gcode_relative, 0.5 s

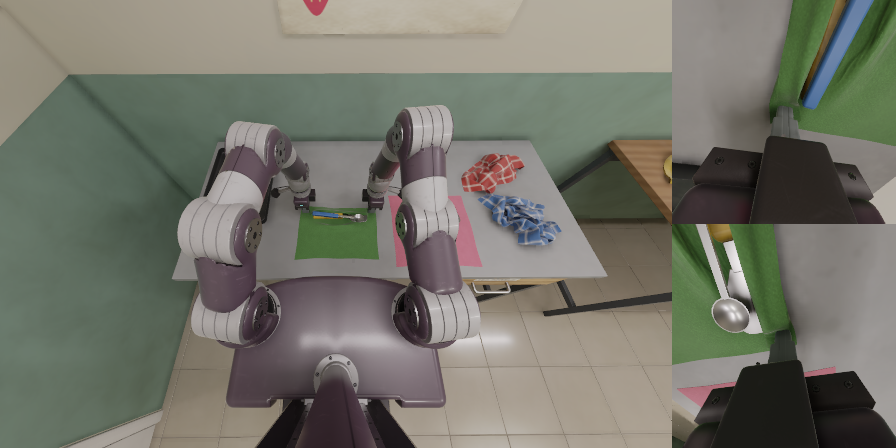R 467 -139 814, 1 0 -100, 100 -1 1, 0. L 467 119 814, 0 0 -100, -100 1 0, 0. Base. Head 0 62. Camera 7 0 1565, 47 0 -88, 0 -100 0

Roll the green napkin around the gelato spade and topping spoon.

T1 G91 G1 X2.0 Y-0.2 Z6.0
T2 G91 G1 X2.1 Y-0.5 Z6.9
